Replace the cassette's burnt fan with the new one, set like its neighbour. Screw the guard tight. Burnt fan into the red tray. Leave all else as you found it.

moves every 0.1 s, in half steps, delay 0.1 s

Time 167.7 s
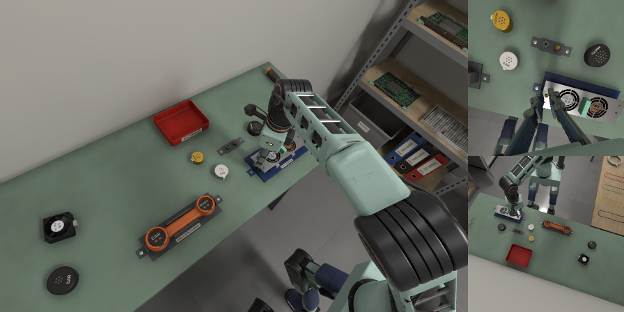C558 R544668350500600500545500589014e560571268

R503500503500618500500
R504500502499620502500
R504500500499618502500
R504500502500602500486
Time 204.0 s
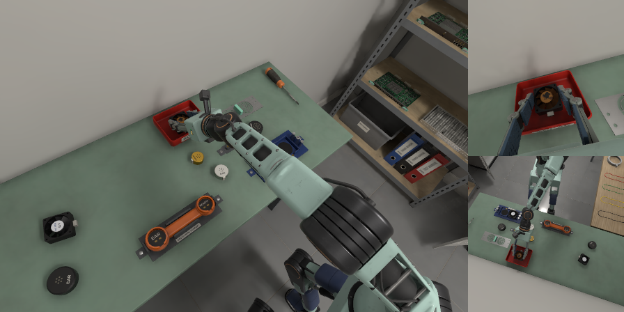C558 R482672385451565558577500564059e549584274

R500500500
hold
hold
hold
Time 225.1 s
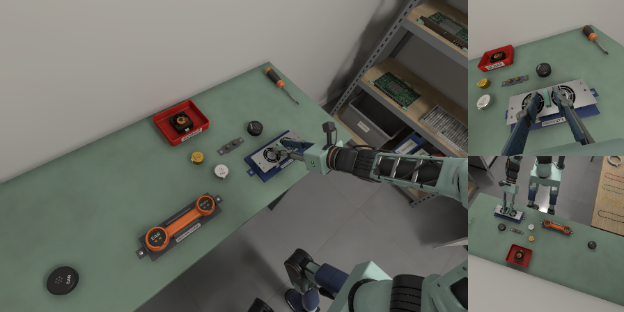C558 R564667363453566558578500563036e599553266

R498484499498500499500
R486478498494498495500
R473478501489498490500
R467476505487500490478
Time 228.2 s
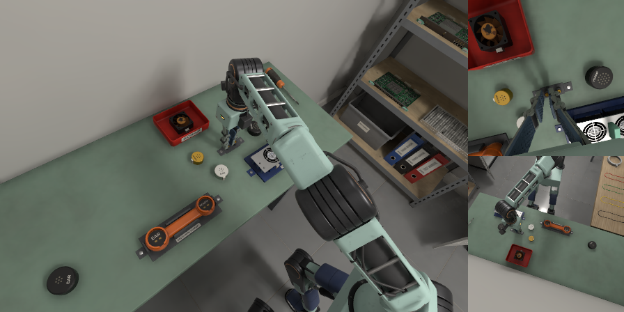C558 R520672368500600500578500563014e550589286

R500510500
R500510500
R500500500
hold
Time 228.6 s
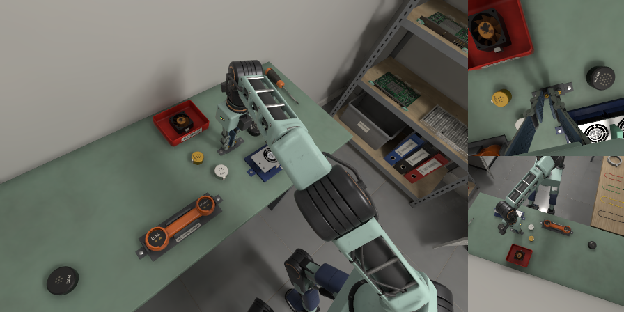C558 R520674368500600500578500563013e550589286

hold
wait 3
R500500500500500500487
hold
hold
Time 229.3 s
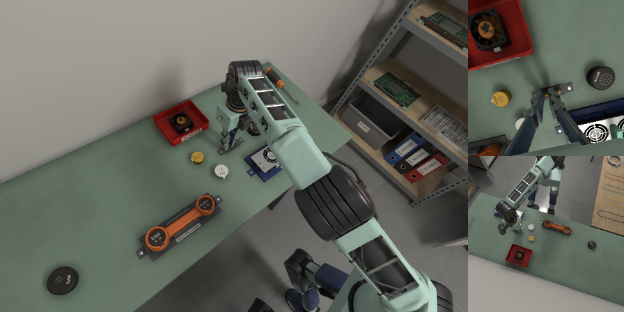C558 R520674368500600500578500563010e550589286

R500502500
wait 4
R500496500
R500490500
R500470500501500498500
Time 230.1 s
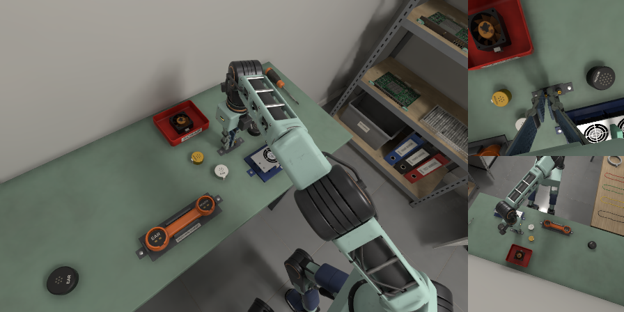C558 R520674368500600500578500563008e550589286

R503454497
R523448484
R547450469
R572464454
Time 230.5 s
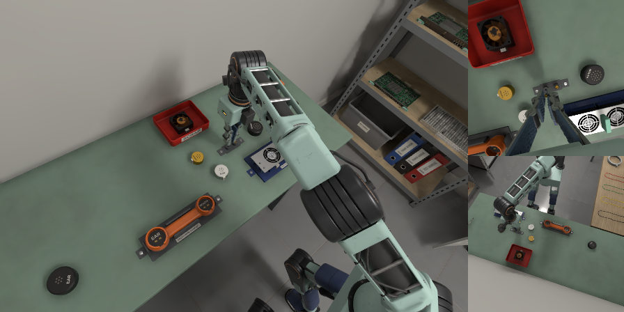C558 R522665366501600500578499563008e552585284

R586482443
R584500442
R571508451
R545516470
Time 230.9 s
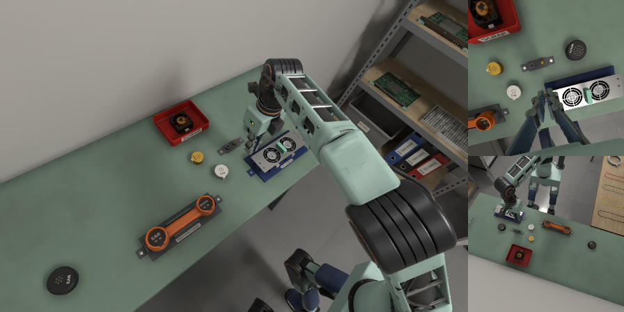C558 R539661355499600501578500563008e560572271

R519518487
R505512498
R500504500
hold
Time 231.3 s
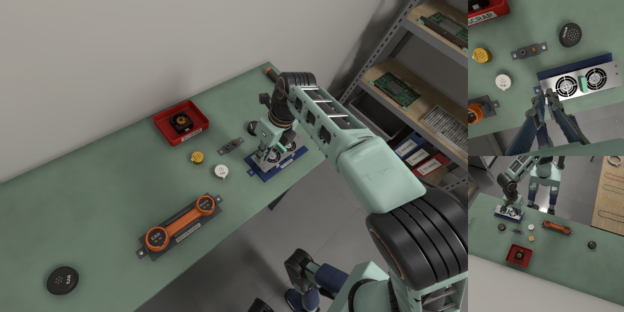C558 R545664351501600500578499563008e563569268

hold
hold
R500502500
R500506500
R499508502
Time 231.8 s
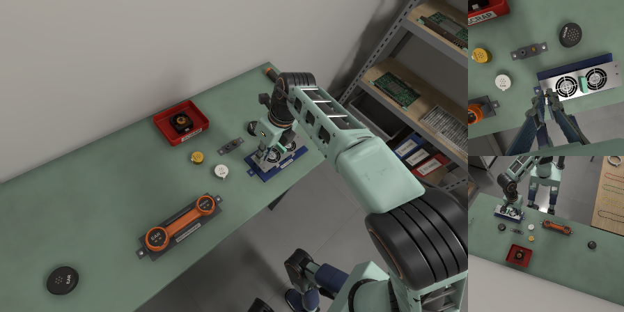C558 R545664351501600500578499563008e563569268

R499506502
R500506500
R500508500
R500508500
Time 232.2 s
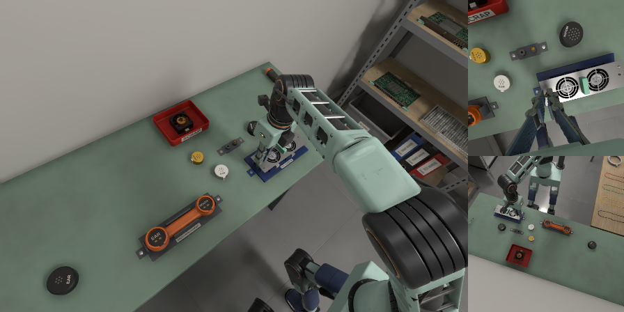C558 R545665351501600500578499563008e562569269

R500506500
R500506500
R500508500
R500508500
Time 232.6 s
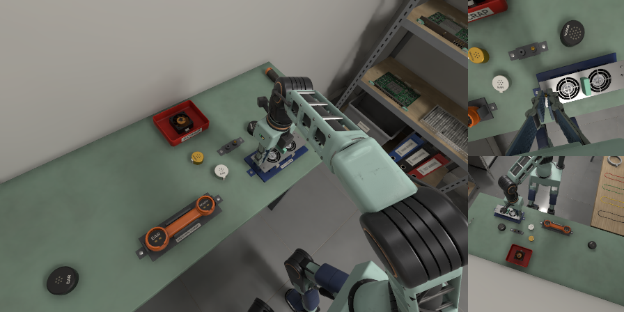C558 R545667351501600500578499563008e562570269

R500510500
R500500500
hold
hold
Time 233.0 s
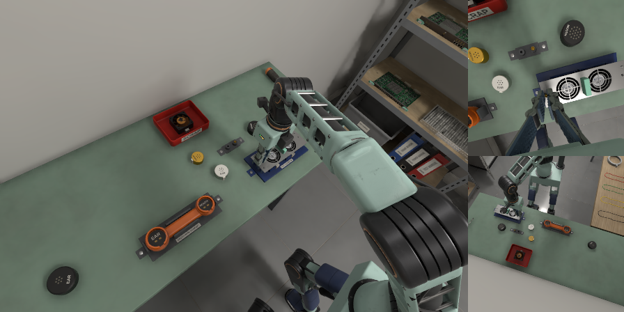C558 R545667351501600500578499563008e562570269

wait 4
R499502502
hold
R497504501
R498504499
R498502499
R499502497
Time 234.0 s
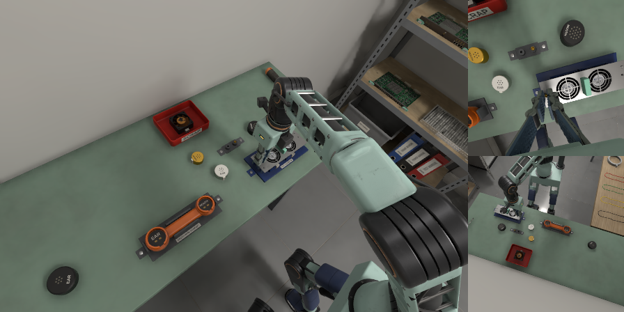C558 R545667351501600500578499563008e562570269

R501502498
R501502498
R502502501
hold
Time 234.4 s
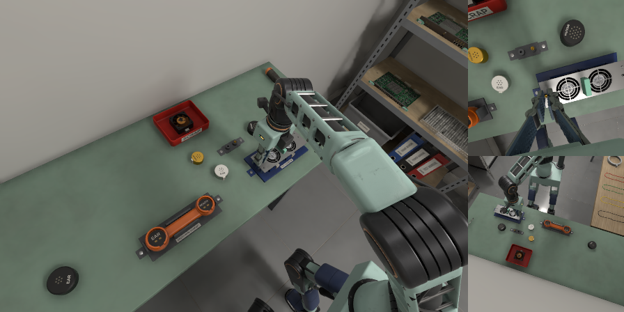C558 R545667351501600500578499563008e562570269

R499502502
R499502502
hold
R497504501
hold
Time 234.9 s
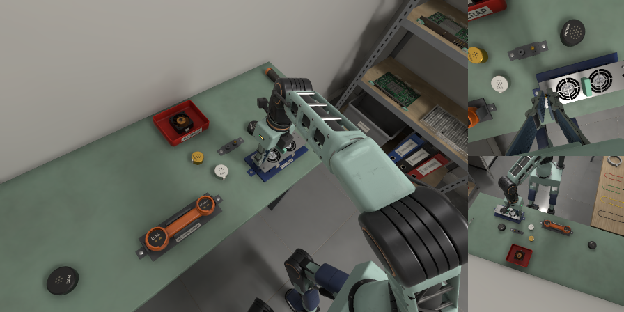C558 R545668351501600500578499563008e561570269

R498502499
hold
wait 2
R502502501499550502500
R504502502499598502500
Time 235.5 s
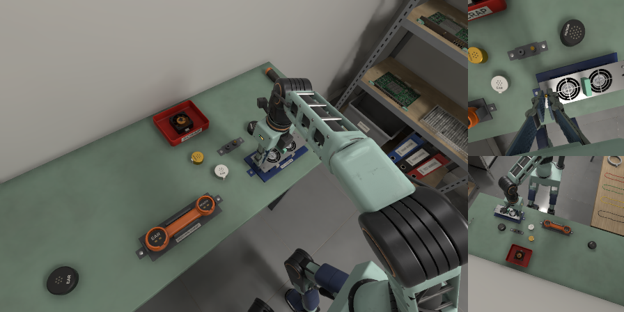C558 R545668351501600500580499560008e561570269

R504502502500618500500
R503502499500604500510
R500504500500522500506
R498506499501432498500
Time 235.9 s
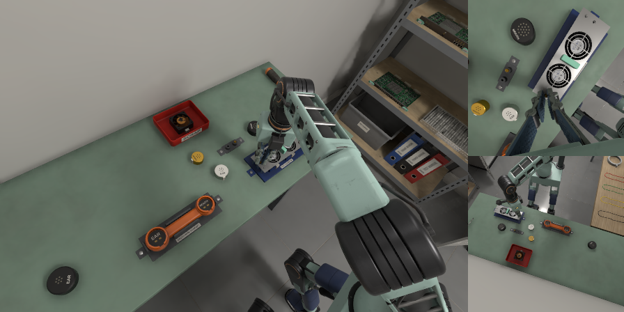C558 R545668351499600500600500491011e555575267

R497502501501390498500
R496500498501380498500
R498500499500382500500
R497500497500380500500
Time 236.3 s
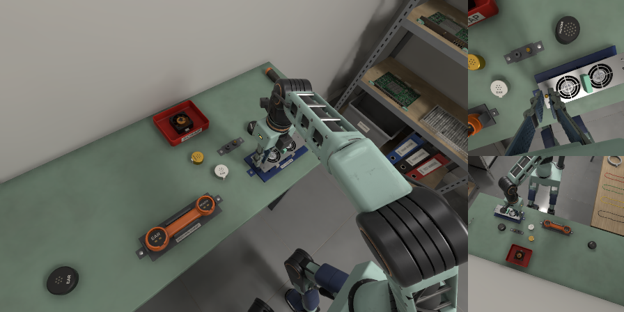C558 R545668351500600500576500565014e561570269

R497500497500380500500e517490506
R499500497500398500486e501498498
R500502500500480500500
R501502503500570500500
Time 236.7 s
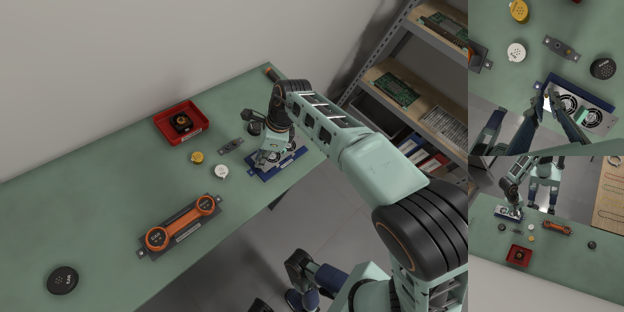C558 R544668350500600500511500599011e565568271

R501502503500610500500
R503502503500620500500
R503502503500622500500e457534484
R504500502500620500500
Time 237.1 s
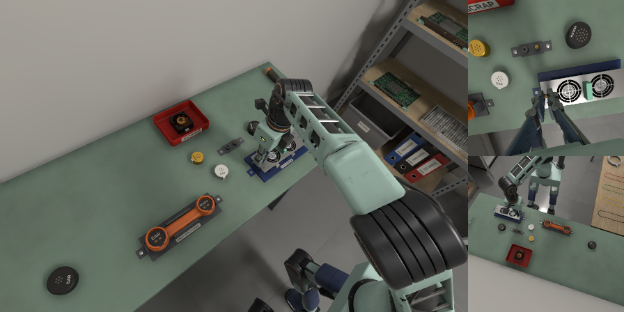C558 R545668351500600500579500561008e559572268

R504500502500618500500
R502500501500602500510
R500500500501520498505
R498500499501430498500
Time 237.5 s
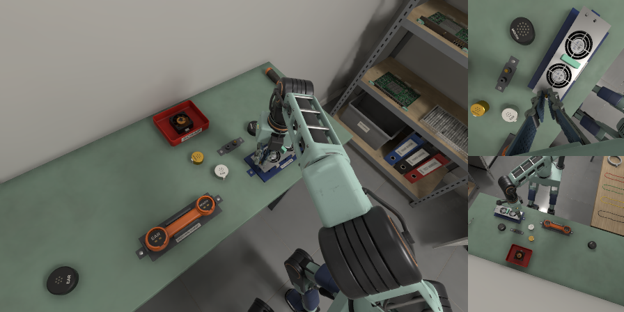C558 R545668351500600500600500490014e551579266

R500502500500388500500
R498500499500382500500
R496500498501380498500
R495500497501380498500e532478512
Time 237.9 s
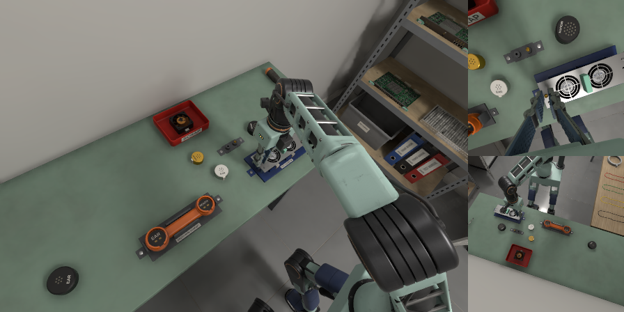C558 R545668351500600500576500565013e557573268

R497500497500380500500
R499500497500396500487
R503502499500482500500
R501502503500570500500
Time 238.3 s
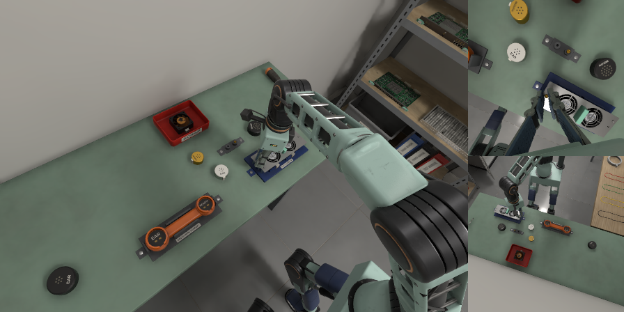C558 R544668350500600500510500599009e565568270

R501500503500612500500
R503500503499620502500
R503500503499620502500e456532486
R504500502500620500500
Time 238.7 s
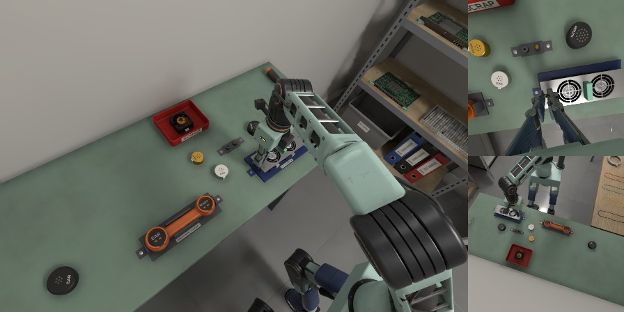C558 R545668351499600499579501561008e559572268

R504500502501620498500
R504500500501612498500
R502500501501568498500
R500500500500526500500
